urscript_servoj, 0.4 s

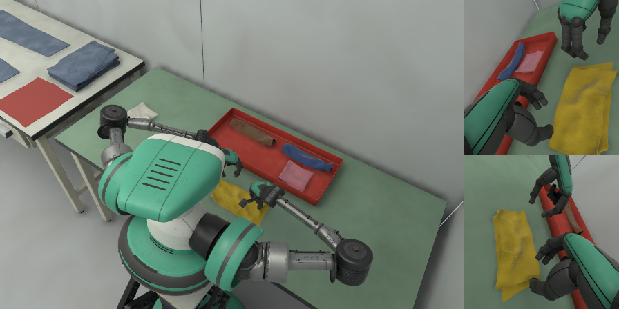R joints 102 63 -111 136 56 -44 34, 378 -81 107, 5 -1 -100, 62 78 2, 34, tips 15 22 125, 24 71 125, 6 72 125, -10 40 66, -22 39 59. L joints 96 60 -105 123 72 -40 26, 431 86 104, -6 -9 -99, -70 71 -2, 34, tips 15 -22 125, 24 -71 126, 6 -72 125, -10 -40 66, -22 -39 60. Torso joints 257. Base. Camera -324 -413 1274, 55 36 -76, 57 -82 3
servoj([1.7778, 1.0959, -1.9429, 2.3816, 0.9779, -0.7691, 0.6005]) # right
rq_move(164) # right
set_thumb([0.015, 0.022, 0.125]) # right
set_index([0.024, 0.071, 0.125]) # right
set_middle([0.006, 0.072, 0.125]) # right
set_ring([-0.010, 0.040, 0.066]) # right
set_little([-0.022, 0.039, 0.059]) # right
servoj([1.6815, 1.0530, -1.8264, 2.1469, 1.2501, -0.7002, 0.4520]) # left
rq_move(164) # left
set_thumb([0.015, -0.022, 0.125]) # left
set_index([0.024, -0.071, 0.126]) # left
set_middle([0.006, -0.072, 0.125]) # left
set_ring([-0.010, -0.040, 0.066]) # left
set_little([-0.022, -0.039, 0.060]) # left
set_torso([0.257])
set_base([0.000, 0.000, 0.0000])

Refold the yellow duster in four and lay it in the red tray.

servoj([1.8035, 1.0197, -1.9513, 2.3177, 1.1710, -0.6956, 0.2867]) # right
set_thumb([0.015, 0.023, 0.125]) # right
set_little([-0.021, 0.039, 0.059]) # right
servoj([1.6762, 0.9645, -1.7984, 2.0162, 1.5379, -0.7034, 0.0059]) # left
rq_move(163) # left
set_thumb([0.015, -0.021, 0.125]) # left
set_little([-0.021, -0.039, 0.059]) # left
